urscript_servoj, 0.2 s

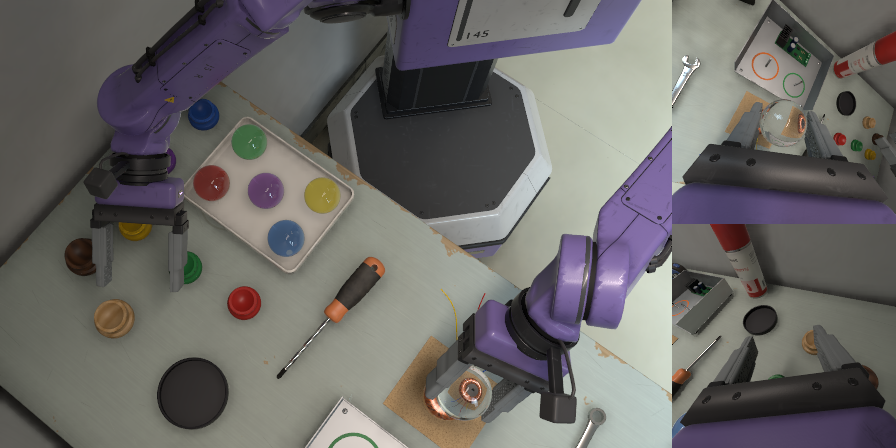R joints 155 -5 -63 132 130 -68 73, 413 -540 98, 84 -18 -52, -22 -98 -1, 79. L joints 123 -12 63 46 121 63 10, 611 -188 163, 35 -49 -80, -46 -83 31, 59. Torso joints 532. Camera 657 -332 971, -30 4 -95, 14 99 0
servoj([2.7044, -0.0786, -1.0944, 2.3088, 2.2680, -1.1878, 1.2758]) # right
rq_move(40) # right
servoj([2.1408, -0.2119, 1.0956, 0.8115, 2.1185, 1.1006, 0.1671]) # left
rq_move(95) # left
set_torso([0.532])

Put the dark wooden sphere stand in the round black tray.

servoj([2.6825, -0.0567, -1.1681, 2.3751, 2.4072, -1.1261, 1.2057]) # right
servoj([2.1432, -0.2103, 1.0961, 0.8149, 2.1185, 1.0992, 0.1690]) # left
rq_move(122) # left
